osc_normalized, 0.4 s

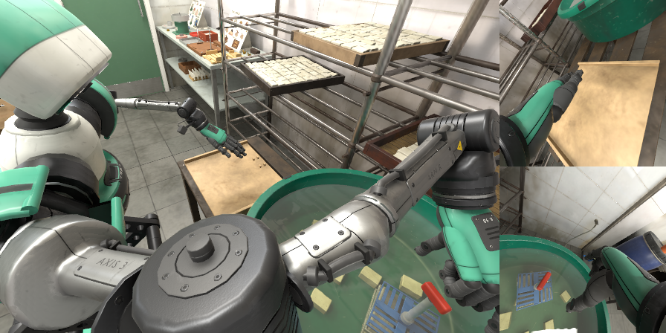R 572 -477 1040, 0 -2 -100, -20 -98 2, 70, tips 15 -11 123, 15 105 124, 6 44 74, -10 40 66, -21 40 59. L 440 239 805, 0 1 -100, -81 58 1, 30, tips 55 -104 75, 27 -143 97, 4 -153 102, -18 -144 97, -40 -121 88. Base. Camera 243 -479 1390, 32 68 -66, 91 -42 0

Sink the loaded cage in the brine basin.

[-0.353, 0.002, 0.136, 0.000, 0.000, 0.000, -0.50, 0.000, 0.000, 0.000, 0.000, 0.000, 0.000, 0.000, 0.000, 0.000, 0.000, 0.000, 0.000, 0.000, 0.000, 0.000, 0.000, 0.000, 0.000, 0.000, 0.000, 0.000, 0.37, 0.000, 0.000, 0.000, 0.000, 0.000, 0.000, 0.000, 0.000, 0.000, 0.000, 0.000, 0.000, 0.000, 0.000, 0.000, 0.000, 0.000, 0.000]
